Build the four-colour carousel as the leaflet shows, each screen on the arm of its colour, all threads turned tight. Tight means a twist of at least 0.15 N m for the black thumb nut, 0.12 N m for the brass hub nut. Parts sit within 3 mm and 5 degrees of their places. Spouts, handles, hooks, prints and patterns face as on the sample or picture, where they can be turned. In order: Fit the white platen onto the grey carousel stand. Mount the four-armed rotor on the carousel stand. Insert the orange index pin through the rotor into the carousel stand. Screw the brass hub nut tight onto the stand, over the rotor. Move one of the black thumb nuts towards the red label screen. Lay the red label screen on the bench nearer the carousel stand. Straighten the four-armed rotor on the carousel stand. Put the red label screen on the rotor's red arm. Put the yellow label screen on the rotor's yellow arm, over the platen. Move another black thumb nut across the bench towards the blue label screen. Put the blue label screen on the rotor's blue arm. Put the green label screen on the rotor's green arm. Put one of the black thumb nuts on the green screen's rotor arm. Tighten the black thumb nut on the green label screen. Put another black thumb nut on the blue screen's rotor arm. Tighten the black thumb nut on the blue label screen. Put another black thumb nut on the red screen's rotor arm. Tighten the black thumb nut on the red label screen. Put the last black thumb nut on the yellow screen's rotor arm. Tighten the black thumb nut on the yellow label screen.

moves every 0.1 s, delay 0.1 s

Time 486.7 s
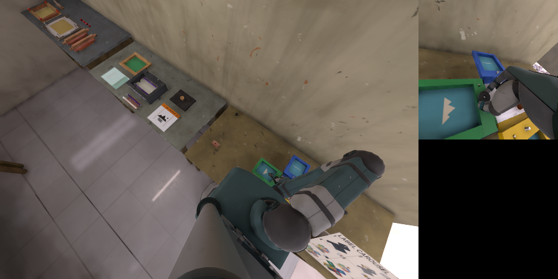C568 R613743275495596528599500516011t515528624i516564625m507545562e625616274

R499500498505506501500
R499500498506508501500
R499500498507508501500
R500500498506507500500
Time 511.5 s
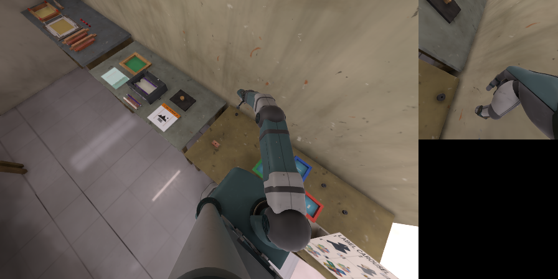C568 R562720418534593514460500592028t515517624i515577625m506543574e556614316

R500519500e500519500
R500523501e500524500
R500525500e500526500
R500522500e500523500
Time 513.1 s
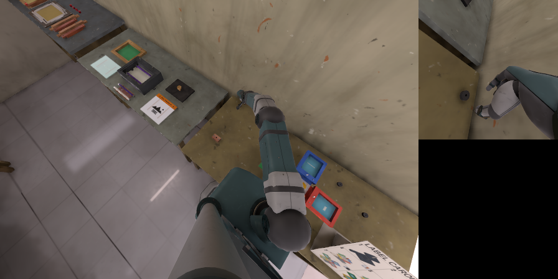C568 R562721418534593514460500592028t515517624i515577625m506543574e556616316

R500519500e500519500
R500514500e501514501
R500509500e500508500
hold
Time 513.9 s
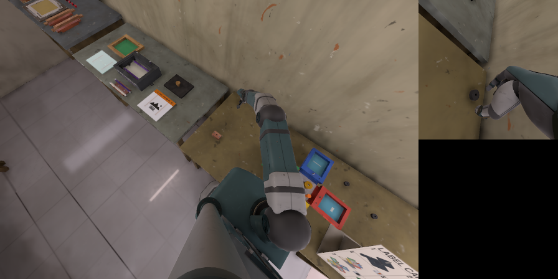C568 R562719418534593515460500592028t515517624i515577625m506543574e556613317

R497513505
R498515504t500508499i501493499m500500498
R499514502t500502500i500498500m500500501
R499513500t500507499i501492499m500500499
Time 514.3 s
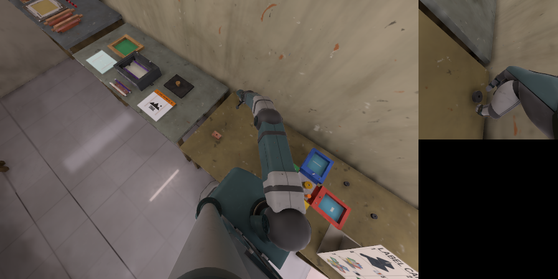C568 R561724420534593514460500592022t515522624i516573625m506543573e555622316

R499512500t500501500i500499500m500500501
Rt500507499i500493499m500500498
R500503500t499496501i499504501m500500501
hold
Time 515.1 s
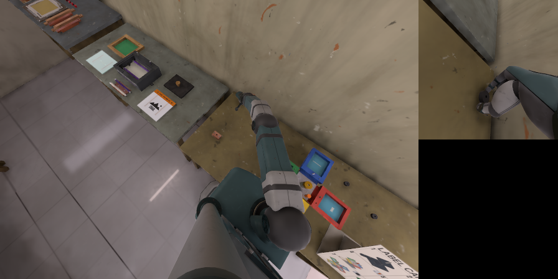C568 R561728420534593514460500592017t515525624i515569626m506543574e555626315

Rt500505500i500494500
R500500500500500500500t500503499i500496499
Rt501509498i501491497m500500498
Rt501515496i502486495m500500497
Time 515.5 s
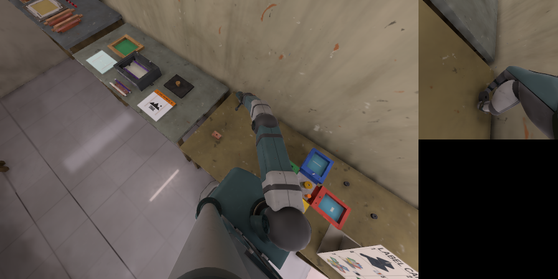C568 R561728420534593515460500592013t515527625i515566626m506543574e555626315

Rt501516495i502485495
Rt501517495i502485495m500500497
Rm500500497
Rm500500497
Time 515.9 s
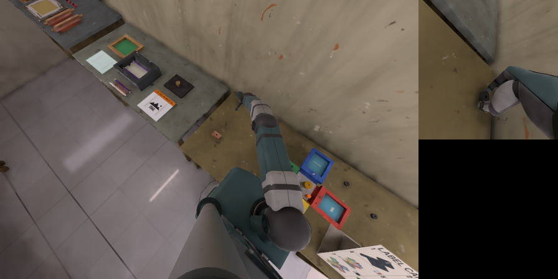C568 R561728420534593515460500592011t516528624i515565625m506543571e555626315

Rt501515496m500500497
R500498499
R502489497m500500497
R505480494500501500500
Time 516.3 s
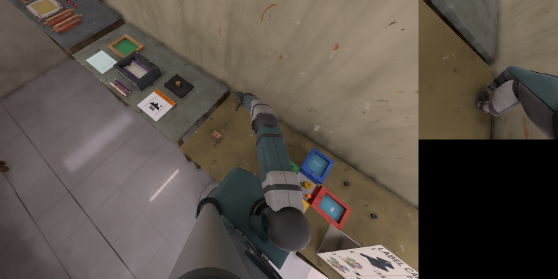C568 R561727419534593514460500592011t516528624i515565625m506543567e555626315

R513474483500502500500m500500497
R521472472500504500500
R526469466500505500500
R528469464499505500500t500516496m500501499
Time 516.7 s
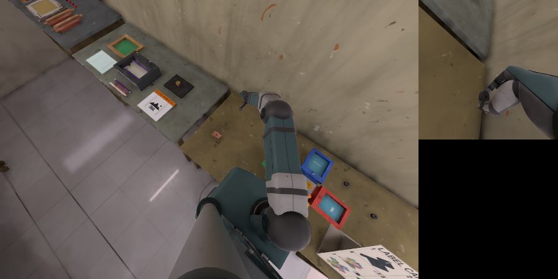C568 R567716411534593514464499593011t516528624i515565625m506544564e558606316

R530469463499505500500
R530469462499506500500
R530470462499506500500
R530471462499506500500
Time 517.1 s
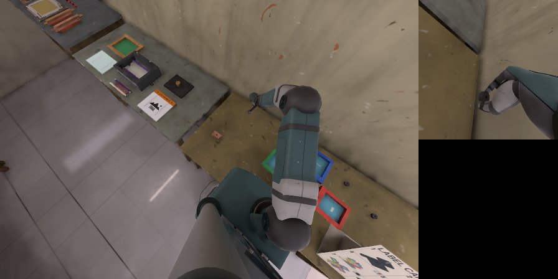C568 R580701393535593511472499596012t515528624i515565625m506544563e565579309

R529473460499506500500
R530475457499507500500
R530478456500507500500
R529481455500508500500
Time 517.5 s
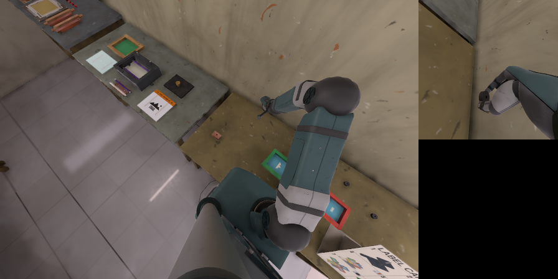C568 R591691378536593508480499598012t515528624i515565625m506544563e569567303

R529483455499508500500
R530484454499508500500
R530487453499509500500
R530491452499510500500
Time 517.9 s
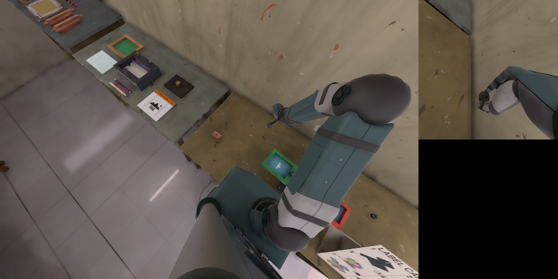C568 R602684358537593503492499600012t515528624i515565625m506544563e574556292

R530496451499510500500
R529499451500510500500
R528500450500511500500
R526500448500511500500
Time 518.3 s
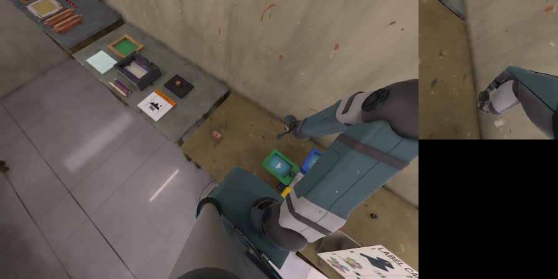C568 R614682338536593498507499600012t515528624i515565625m506544563e580550283

R523500447499511500500
R521501447499511500500
R520503447499512500500
R522505447500513500500
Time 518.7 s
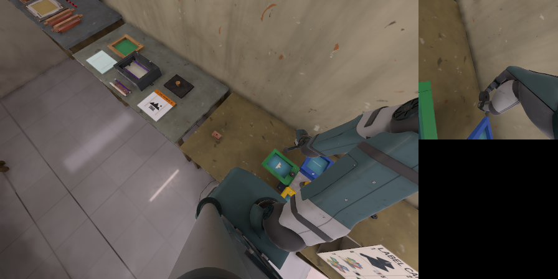C568 R622682316535593491524500597012t515528624i515565625m506544563e586546275

R524508448500514500500
R527510450499514500500
R530510452499515500500
R531508454500515499500
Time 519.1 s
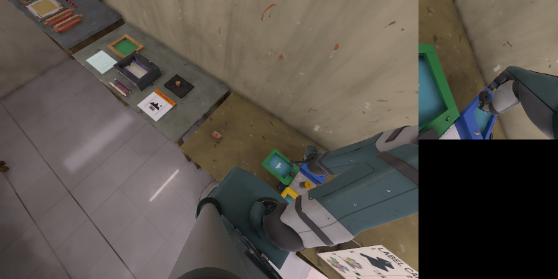C568 R632686294532593484543500590012t515528624i515565625m506544563e595547268

R529506460500513499500
R525506469499510500500
R516509481499506500500
R508511490
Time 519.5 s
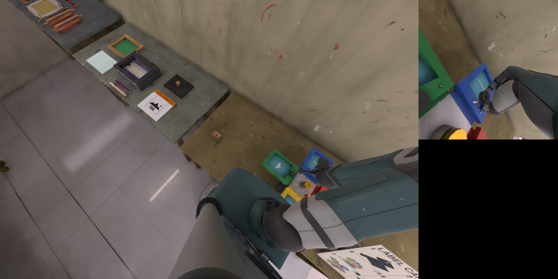C568 R643689280529593479558500581012t515528624i515565625m506544563e604550261

R503508496
hold
hold
hold
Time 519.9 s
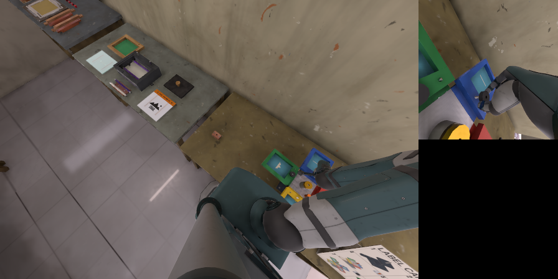C568 R644691278530593478559500581012t515528624i515565625m506544563e607553260

R500501500
R500503500
R500505500501501500500
R501506501
R501506500500500500500
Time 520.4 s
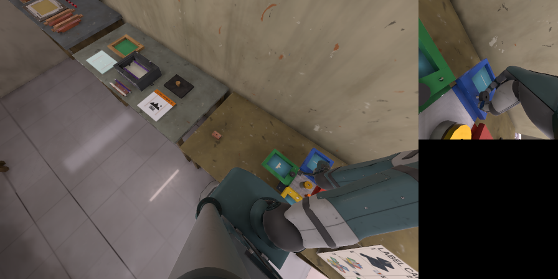C568 R644693278530593478559500580012t515528624i515565625m506544563e608554261

R500506500
R499504500
R500502500
hold
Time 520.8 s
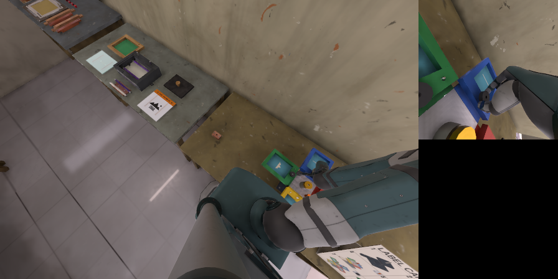C568 R644695278529593478559500580012t515528624i515565625m506544563e610556262

R500500500
hold
R499500500t500508498i501492498
R499500498498499500500t500501500i500499500
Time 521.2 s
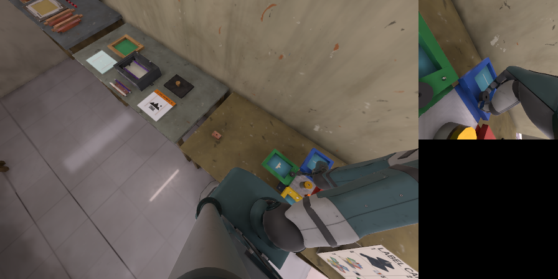C568 R644695278530593478559500580012t515528624i515565625m506544563e610557262

R498499497497498501500t500498500i500502500
R498499497497498501500t500495500i500503500
R498499497497498501500t500488500i501509500m500499503
R498499497497498500500t500489500i501509499m500500506
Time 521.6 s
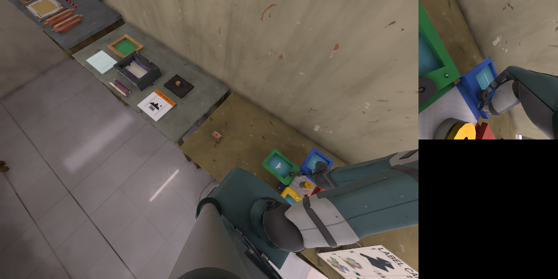C568 R643695277529593476557503582018t515526624i514572626m506544563e609556261

R498499497497498500500i501508499m500499507
R498499497498498501500t500497500i500503500m500500506
R499499498498498501500i499499500m500500505
R499500499499499500500m500500504
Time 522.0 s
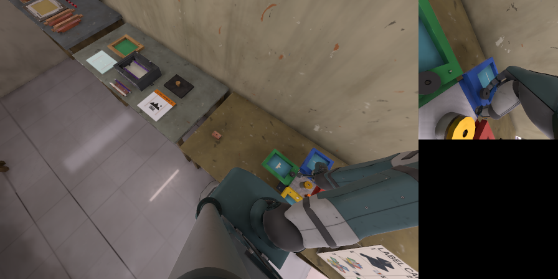C568 R643694276529592473555507584030t515516624i515580625m506543571e609555261

Ri500498500
R500500500
hold
R503500498i500498500
R507500495500502500500
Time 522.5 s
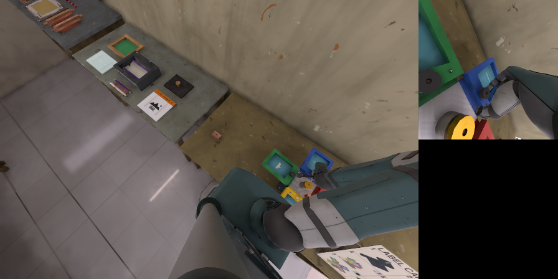C568 R643694276530592473554507584030t515516624i515579625m506543574e608555261

R507500499500501500500i500497500
R502500509500498500500
R498500513500496500500i501500500
Ri500501500
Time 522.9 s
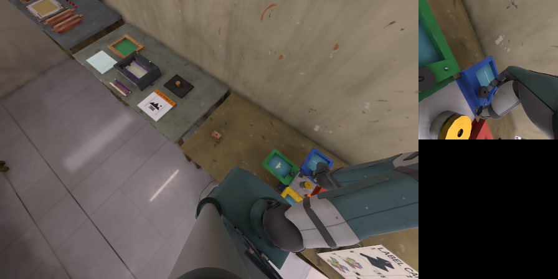C568 R644695277530592473554507584029t515516624i515576625m506543574e609555261

hold
hold
R488500499500499500500
R481500497
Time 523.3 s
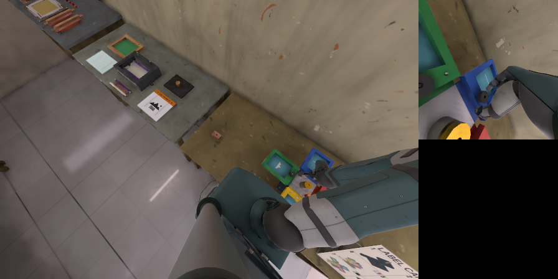C568 R644695278530592473552507585029t515516624i515577625m506543574e608555262

R499500489500503500500
R521500484500506500500
R517501497500503500500
R500500512500497500500
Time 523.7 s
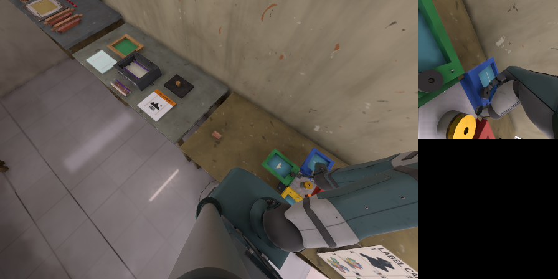C568 R644694274529592472555507583030t515516624i515579625m506543574e609555259

R484499512500495500500
R480499502
R500500489500502500500
R521501485500506500500
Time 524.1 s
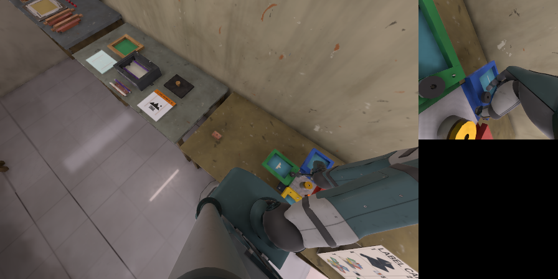C568 R640694277530592474552507585029t515516624i515577625m506543574e608554262

R517501498500503501500
R500500512500497500500
R484499512500495500500
R480500502500497500500
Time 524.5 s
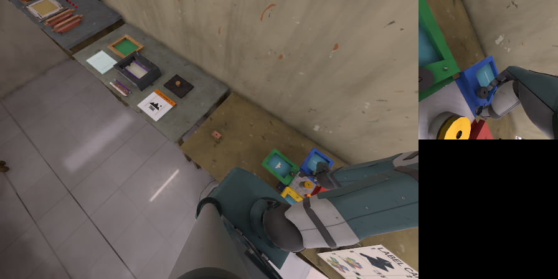C568 R644695277529592473554507584029t515516624i515577625m506543574e608555261

R500500489500502500500
R521500484500506500500
R517500497500503500500
R500500512500497500500
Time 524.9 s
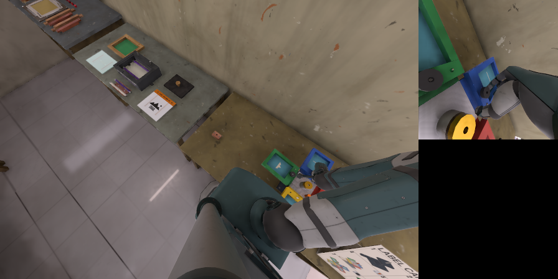C568 R644694274529592472555508583030t515516624i515579625m506543574e609555259

R484500513500495500500
R479500502500497500500
R500500489500502500500
R521500485500506500500
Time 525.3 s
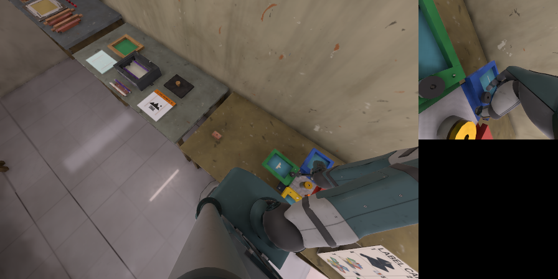C568 R640695277530592474552508585029t515516624i515577625m506543574e608554262

R517500498500503500500
R500500512500497500500
R484500512500495500500
R480500502
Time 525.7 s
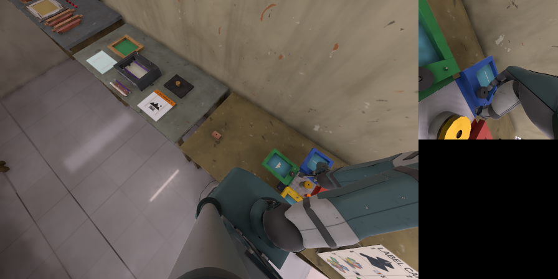C568 R644695277530592473554508584029t515516624i515577625m506543574e608555261

R500500489500503500500
R521500484500506500500
R517500497500503500500
R500500512500497500500
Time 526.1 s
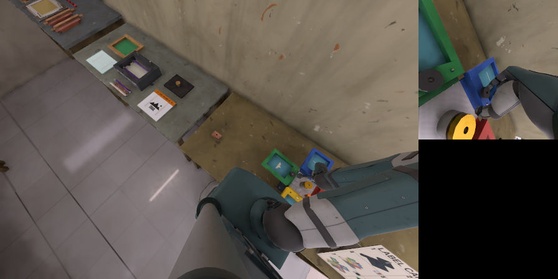C568 R644695274529592472555508583030t515516624i515579625m506543574e609555260

R484500513500495500500
R479500503500497500500
R500500489500502500500
R521500484500506500500
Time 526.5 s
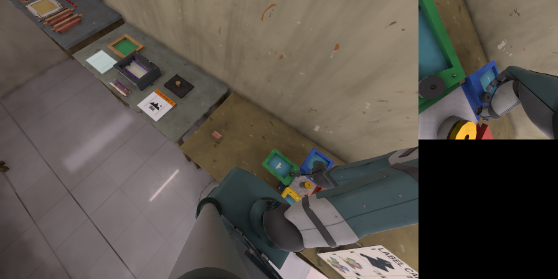C568 R640695277530592474552508585029t515516624i515577625m506543574e608555262

R517500497500503500500
R500500512500497500500
R484500512500495500500
R480500502500497500500
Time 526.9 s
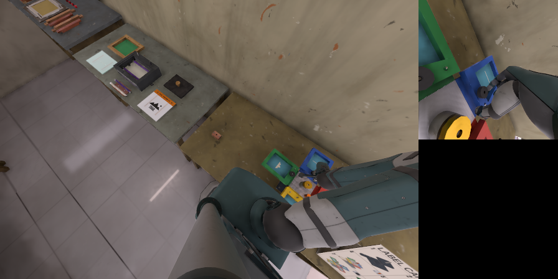C568 R643695278530592473553508585029t515516624i515577625m506543574e608555262

R500500490500502500500
R521500485500506500500
R517500497500503500500
R500500512500497500500
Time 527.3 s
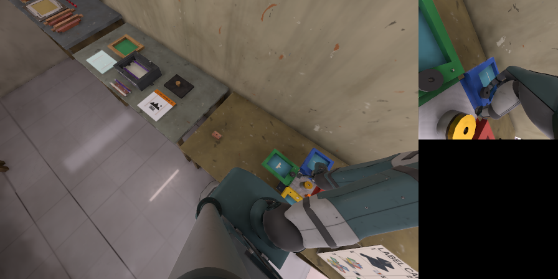C568 R644695275529592472555508583030t515516624i515579625m506543574e609555260

R484500512500495500500
R480500502
R500500490500503500500
R521500485500506500500
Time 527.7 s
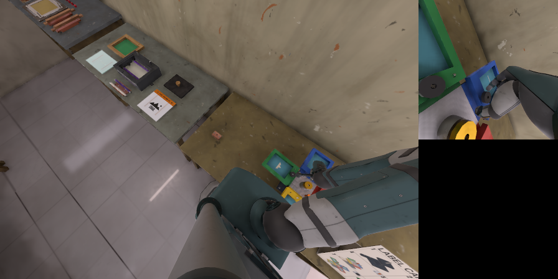C568 R640695277530592473552508585029t515516624i515577625m506543574e608555262

R517500497500503500500
R500500512500497500500
R484500512500495500500
R479500502500497500500
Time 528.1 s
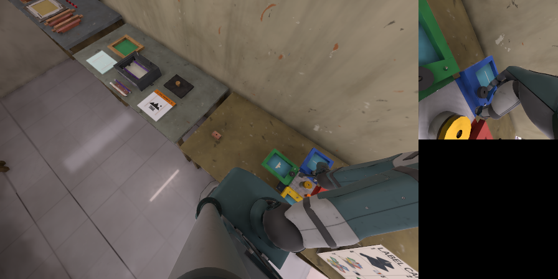C568 R644695277529592473554508584029t515516624i515577625m506543574e608555261

R500500489500502500500
R521500485500506500500
R517500498500503500500
R500500512500497500500
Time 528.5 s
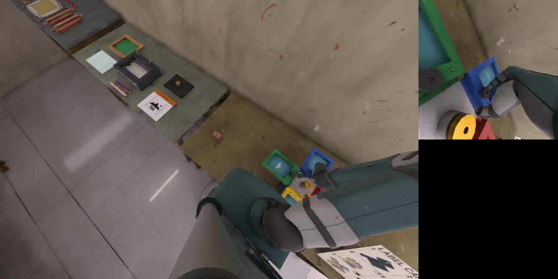C568 R644695274529592472555508583030t515516624i515579625m506543574e609555260

R484500512500495500500
R480500502
R500500489500503500500
R521500484500506500500
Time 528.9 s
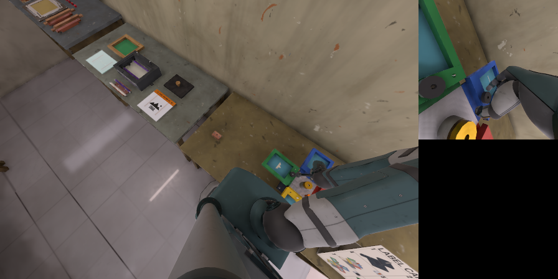C568 R640695277530592473551508585029t515516624i515577625m506543574e608555262

R517500497500503500500
R502500513500497500500
R496500514
hold
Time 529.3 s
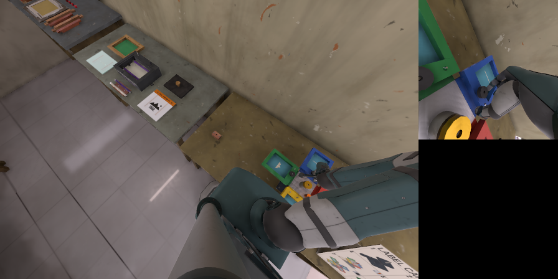C568 R644695278530592473553508585029t515516624i515577625m506543574e608555262

R500500500
R500500500500500500500
hold
hold
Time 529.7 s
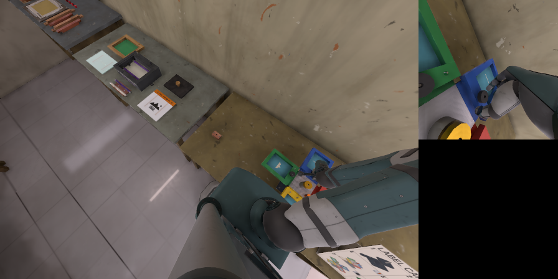C568 R644695278530592473553508585029t515516624i515577625m506543574e608555262

hold
hold
hold
hold
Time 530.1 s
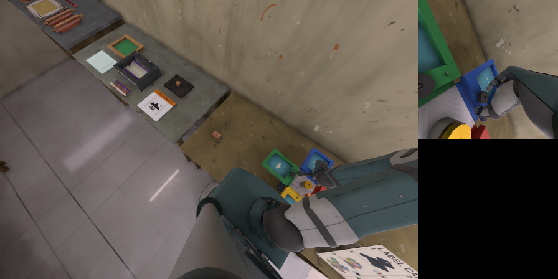C568 R644695278530592473553508585029t515516624i515577625m506543574e608555262

R488499499500498500500
R480499496
R498500489500502500500
R521500485500506500500
